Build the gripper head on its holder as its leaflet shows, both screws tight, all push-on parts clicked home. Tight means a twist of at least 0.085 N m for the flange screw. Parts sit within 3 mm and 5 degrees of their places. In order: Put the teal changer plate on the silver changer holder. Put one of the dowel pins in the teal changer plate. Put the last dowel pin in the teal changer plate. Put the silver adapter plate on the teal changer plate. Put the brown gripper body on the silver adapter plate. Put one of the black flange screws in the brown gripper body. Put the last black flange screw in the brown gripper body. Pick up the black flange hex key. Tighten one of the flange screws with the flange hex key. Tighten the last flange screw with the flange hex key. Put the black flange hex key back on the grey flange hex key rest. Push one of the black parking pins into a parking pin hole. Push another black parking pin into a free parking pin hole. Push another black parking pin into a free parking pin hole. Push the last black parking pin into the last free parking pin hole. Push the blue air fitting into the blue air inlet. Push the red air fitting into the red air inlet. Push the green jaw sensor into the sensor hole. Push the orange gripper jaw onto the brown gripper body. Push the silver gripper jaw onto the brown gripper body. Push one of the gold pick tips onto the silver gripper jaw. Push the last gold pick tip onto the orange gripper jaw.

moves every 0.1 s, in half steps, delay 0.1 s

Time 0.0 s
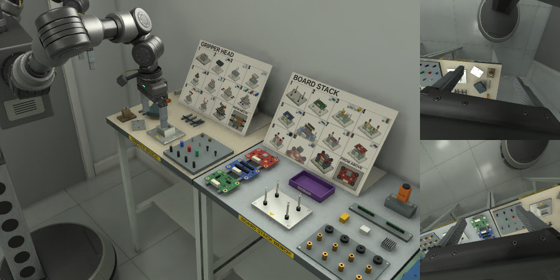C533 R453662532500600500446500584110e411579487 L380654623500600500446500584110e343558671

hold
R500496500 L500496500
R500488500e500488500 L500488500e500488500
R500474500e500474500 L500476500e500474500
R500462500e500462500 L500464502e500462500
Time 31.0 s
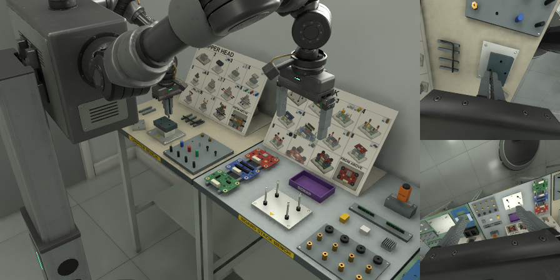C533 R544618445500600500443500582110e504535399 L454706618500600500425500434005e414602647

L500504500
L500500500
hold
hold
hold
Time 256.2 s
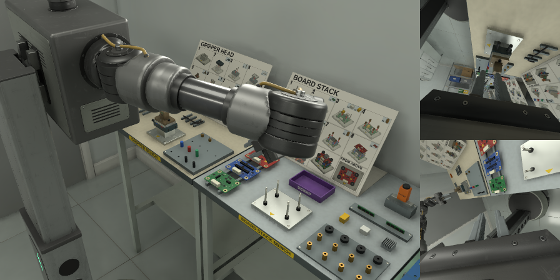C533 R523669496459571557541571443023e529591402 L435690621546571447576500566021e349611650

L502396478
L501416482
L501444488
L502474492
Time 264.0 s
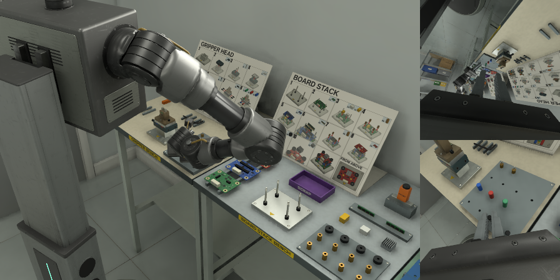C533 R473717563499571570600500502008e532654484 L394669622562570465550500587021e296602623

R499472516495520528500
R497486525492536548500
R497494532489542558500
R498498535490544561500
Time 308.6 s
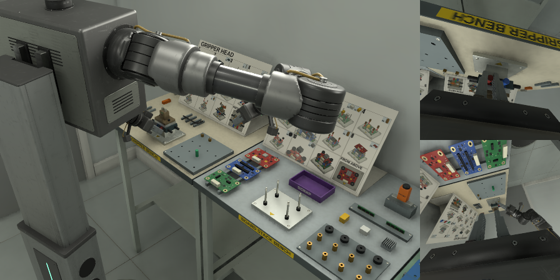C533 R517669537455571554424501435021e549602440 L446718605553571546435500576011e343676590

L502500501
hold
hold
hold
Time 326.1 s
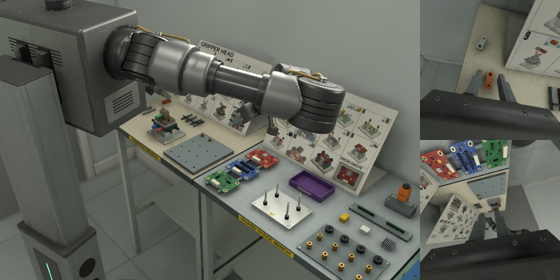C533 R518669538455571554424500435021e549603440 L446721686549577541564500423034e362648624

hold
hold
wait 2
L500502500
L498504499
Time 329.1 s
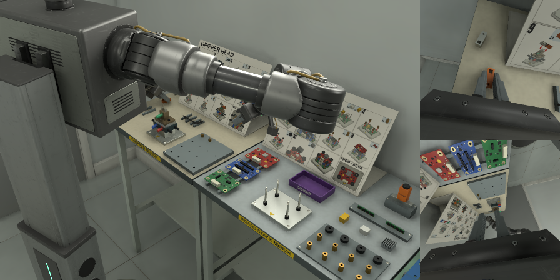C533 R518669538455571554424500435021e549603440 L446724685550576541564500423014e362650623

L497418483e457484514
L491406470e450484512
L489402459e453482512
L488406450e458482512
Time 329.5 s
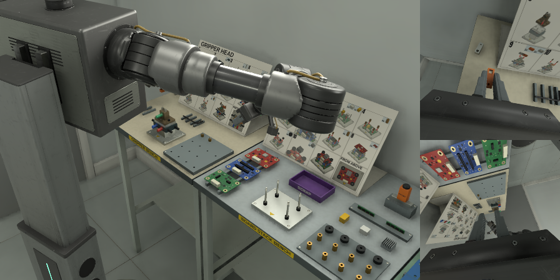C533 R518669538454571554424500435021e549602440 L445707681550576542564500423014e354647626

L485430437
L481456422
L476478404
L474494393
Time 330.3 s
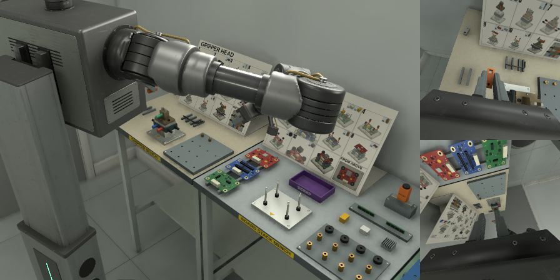C533 R517669537455571554424500435021e549603440 L436693645550576542564500423014e337649622

L494504469
hold
hold
hold
hold
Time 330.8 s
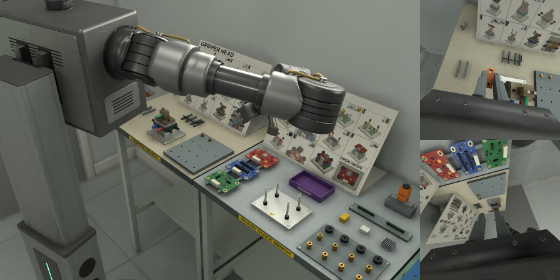C533 R518669538455571554424500435021e549603440 L435693639550576541564500423014e337650621

B500500496
B500500483
B500500465
R502500497 L504500498 B500500450
L505498496 B500500440
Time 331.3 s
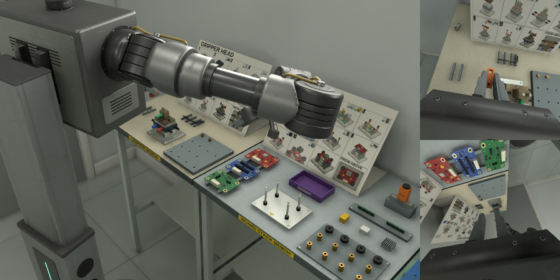C533 R519669532457571556421500439021e546603432 L442693638552576538560500420014e343650624

R503500495 L503498495 B500500436
B500500438
B500500445
B500500457
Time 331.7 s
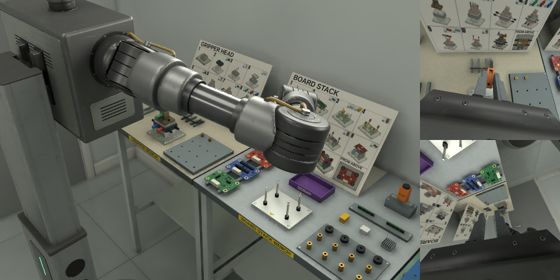C533 R524669510467571563412500453021e531602405 L466693627558576529545500411014e368650632

B500500473
L499500504
R498500506 L497500503
hold
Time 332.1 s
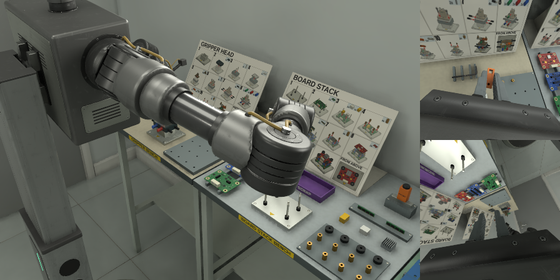C533 R524669496474571566407501463021e522602394 L479693619560576523535500406014e380650634

L498500501
hold
hold
R501500498
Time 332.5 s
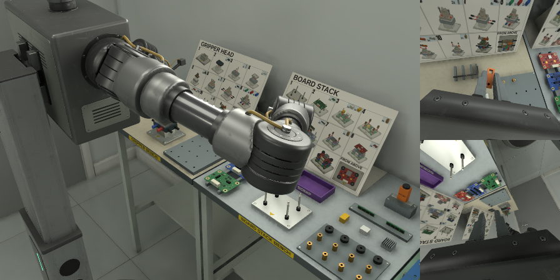C533 R524669497474571566407500463021e522603394 L479693620561576523536500407014e379650634

hold
hold
L494500498498490501500
L490500497495478505500
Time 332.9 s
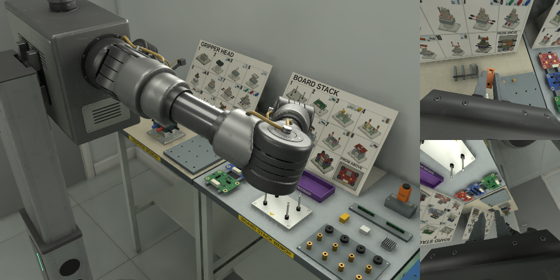C533 R524669497474571566407500463021e522603394 L479693620561576523536500407014e379650634

L488498497494470507500
L489498495494468507500e571488497
L491498493494470507500e589438525
L490498497494472507500e599388548
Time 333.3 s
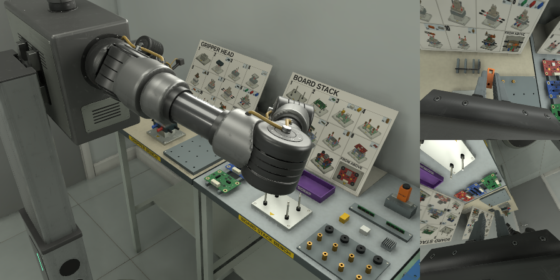C533 R524669497474571566407500463021e522603394 L476693619554579530552497414014e388650633

L489500503496474507500e599370548
L484502504496476507500e592376528
L485500502496474507500e589392510
L485498502494474507500e579410493
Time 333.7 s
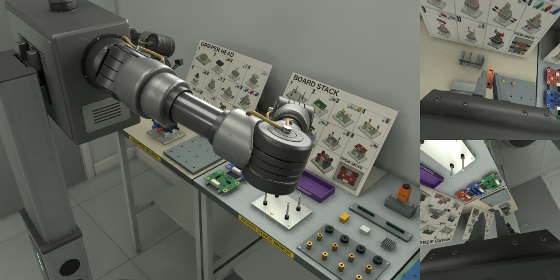C533 R524669497474571566407500463021e522603394 L475693618545582536566496425014e407627641

L487498501494476507500e568424488
L487498501496476507500e561440484
L481498495492460508500e580424466
L468496489486434513500e595412450
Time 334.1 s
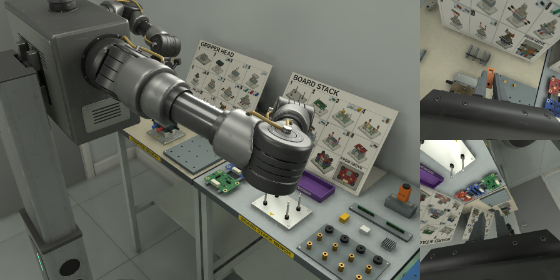C533 R524669497474571566407500463021e522603394 L472693618535585540579496438014e421611640

L460492487492416514500e605412430
L458490486503410511500e604426411
L458488486516408509500e602440396
Re500502500 L458488486521410508500e586454393
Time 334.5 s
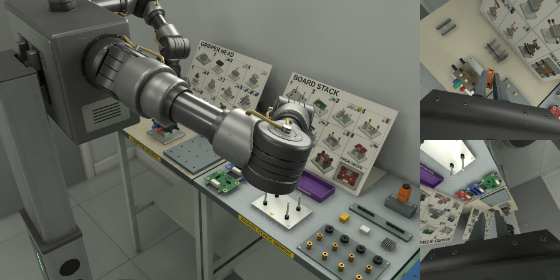C533 R524669497474571566407500463021e522603394 L465692616506588547599500487014e441595626

L459490484523410508500e570464397
L459492484523410506500e554472409
L467502485517430505500e535492435
L480514488510458503500
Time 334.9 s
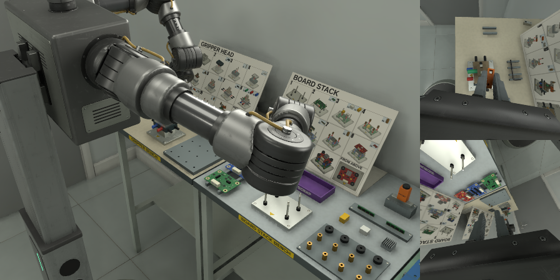C533 R524669497474571566407500463021e522603394 L456690613469579552587501549014e456587606

L490520493504482501500
L494520498
L498514499
hold
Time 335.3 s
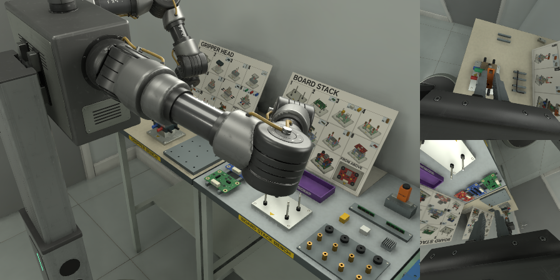C533 R524669497474571566407500463021e522603394 L453693611458576549576500565014e459590602

hold
L500500500
hold
hold
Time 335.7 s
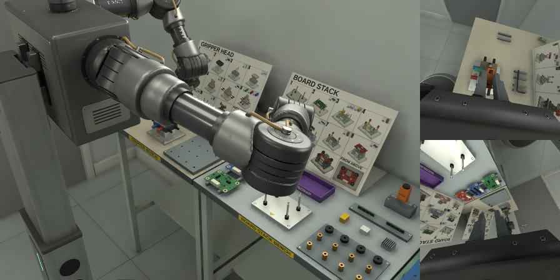C533 R524669497474571566407500463021e522603394 L453694611458577549576500565014e459591602

hold
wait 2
L500502500
L498504499
L498506501
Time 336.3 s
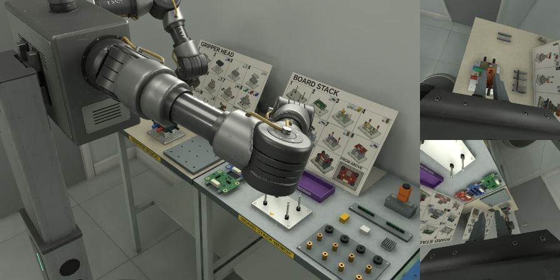C533 R524669497474571566407500463021e522603394 L453694611458577549576500565014e459591602

L498508501499500502500
L498510501
L499510502
L499510502
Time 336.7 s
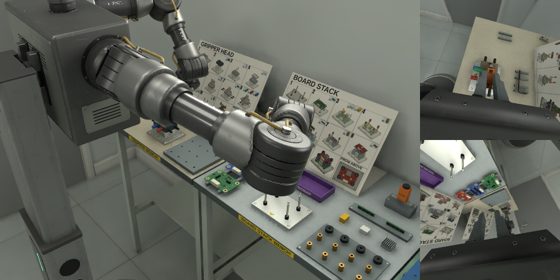C533 R524669497474571566407500463021e522603394 L453695611458576549576500565014e459593602

L500512500
L500512500
L499512502
L499510502
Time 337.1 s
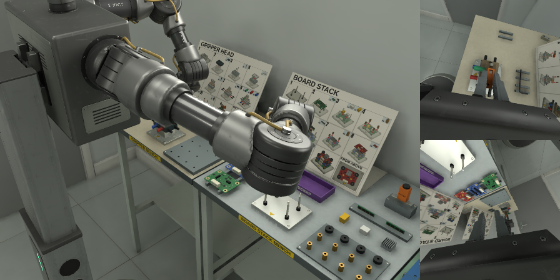C533 R524669497474571566407500463021e522603394 L453698611458576549576500565014e459595601

L499512502
L499516502
L499522502
L501502502
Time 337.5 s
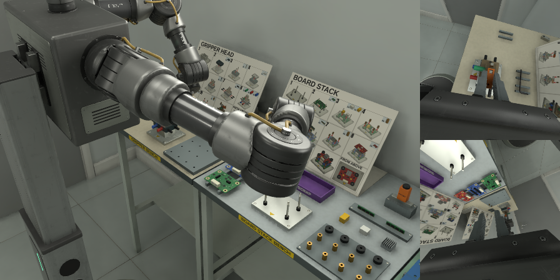C533 R524669497474571566407501463021e522603394 L453698611457576549576500565014e459596601

L499502502
hold
hold
hold
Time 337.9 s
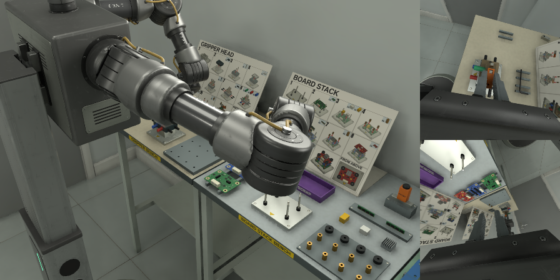C533 R524669497474571566407500463021e522603394 L453698611457576549576500565014e459595601

hold
L499502502498500499515
L499502502498500499512
hold
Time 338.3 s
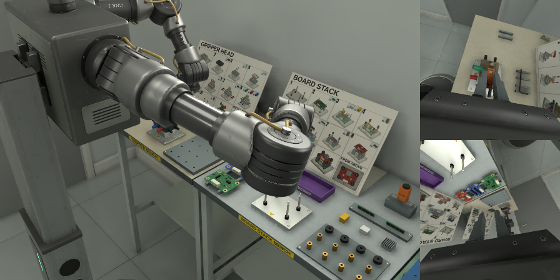C533 R524669497474571566407500463021e522603394 L453698611457576549576500565014e459595601

hold
hold
hold
hold
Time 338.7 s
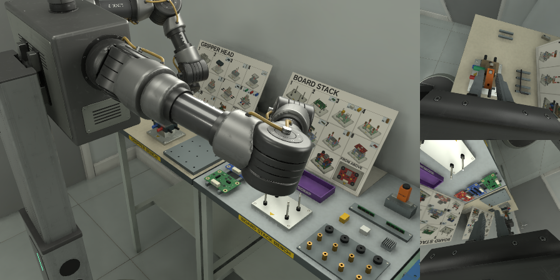C533 R524669497474571566407500463021e522603394 L453699612458576549576500565026e459595601

hold
Re501492502 L500486500
L500470500
L500452500
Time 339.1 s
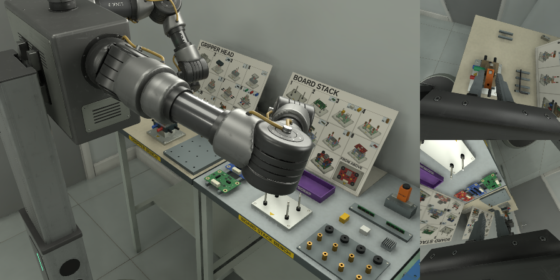C533 R524669497474571566407500463021e522603394 L453697612458576549576500565026e459594601

L498444499
L500444500
L498458499e498456499
L498478499e503468490
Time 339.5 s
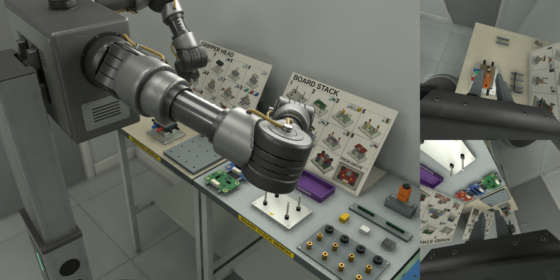C533 R524669497474571566407500463021e522602395 L453686612458577549576500565026e458585603

Le502486494
hold
hold
hold
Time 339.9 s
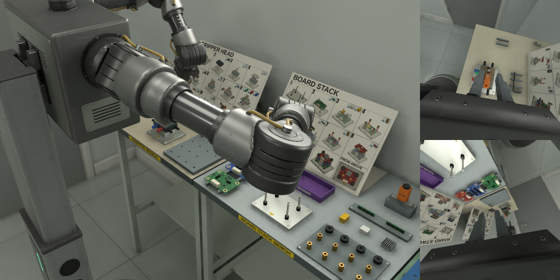C533 R524669497474571566407500463021e522602394 L453684611458577549576500565026e458582602

B500500496
B500500484
B500500467
R502500494 L503498497 B500500451
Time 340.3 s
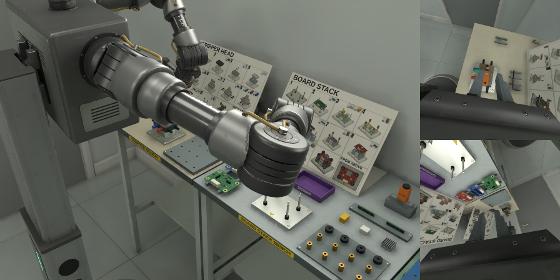C533 R524669494476571566406500466021e521602392 L456684610459577550578500563026e460581601

L503498495500502500500 B500500440
R499500494 B500500434
B500500435
B500500439
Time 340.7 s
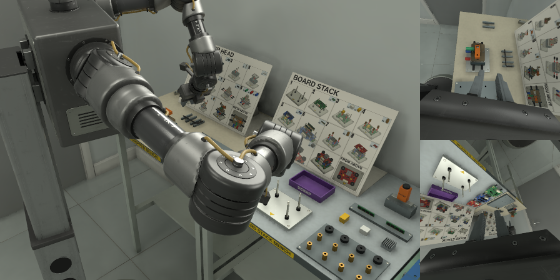C533 R521669470489571570401500484021e500602373 L477684597470577557588501547026e477581589

B500500449
B500500462
B500500478
R500500504
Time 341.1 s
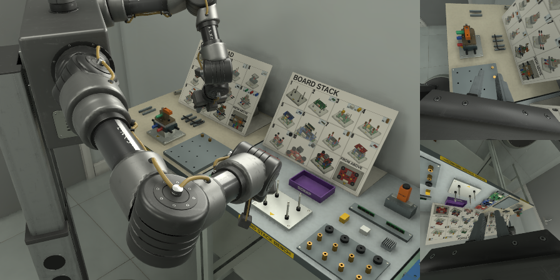C533 R516669453499571571400501498021e479602358 L489684585478577560594500534026e490581575

R503500506 L498500504
hold
hold
hold
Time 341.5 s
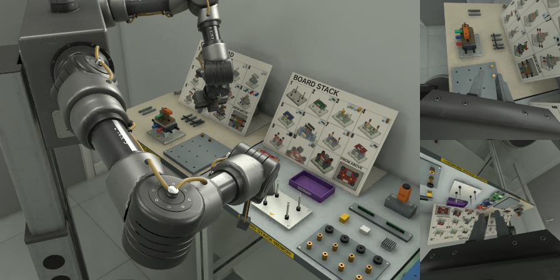C533 R516669453499571571400500498021e478602357 L490684585478577560594501533026e491581574

hold
hold
hold
hold
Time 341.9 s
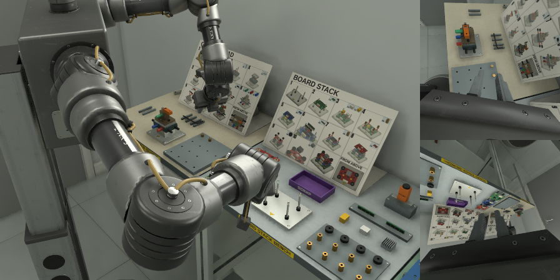C533 R516669453499571571400500498021e478602357 L490684585478577560594500533026e491581574

L494500523496506500500
L486500547494514503500
L478502574490522503500
L474502591488526503500
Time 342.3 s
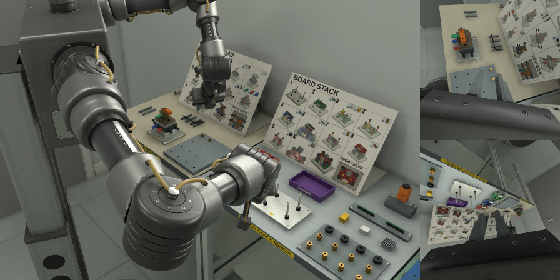C533 R516669453499571571400500498021e478602357 L488684591481578560596502527026e490580579

L473502601486528503500
L473502599488528503500e457490622
L473500599490528501500e447496623
L472500597492528501500e435504624
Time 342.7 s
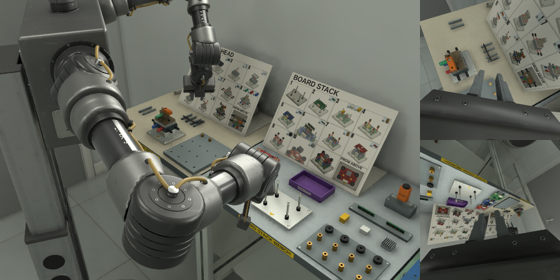C533 R516669453499571571400500498021e478602357 L483685609490582556599506509026e484576601

L473500599494530501500e423504623
L473500599494530501504e405510627
L473500601494530501500e385516629
L473502599494530501500e361528629
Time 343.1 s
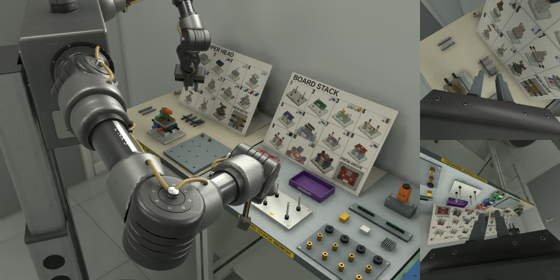C533 R516669453499571571400500498021e478602357 L477685631502586552599507486027e468577627

L471502599494530501497e338540621
L471502599494530501500e317548607
L473500599496530498500e316548581
L471500601496530498500e318546558
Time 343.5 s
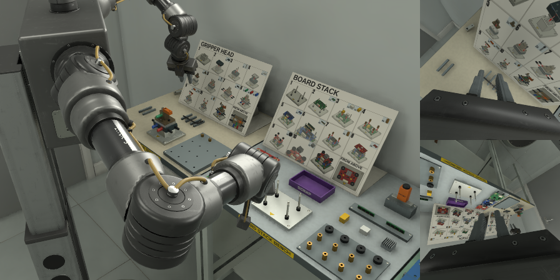C533 R516669453499571571400500498021e478602357 L471685652511588546593506465027e436584652

L470500597494530501500
L472500597494530501500
L476510592494532499500
L478522588494532499500
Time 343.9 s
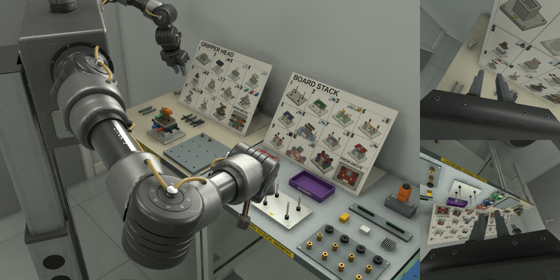C533 R516669453499571571400501498021e478602357 L465686672520590540584505446027e403591660

L479540584496532496500
L481556578497534494504
L483572576499536494500
L484580572501536494500
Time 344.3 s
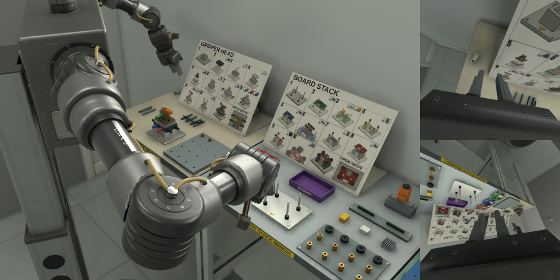C533 R516669453499571571400500498021e478602357 L460695689530590532570502428027e390594660

L486584566501536494500e528538498
L485584560501534494500e540550496
L488580545500526496500e541560492
L495570529500518496500
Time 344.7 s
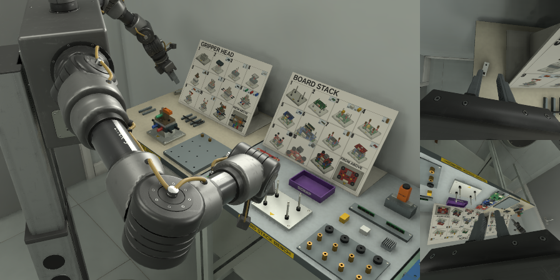C533 R516669453499571571400500498021e478602357 L456712703539589524551501414031e395601659

L499552510500510496503
L504534500500504498500
L504516496
L504508496500500500495
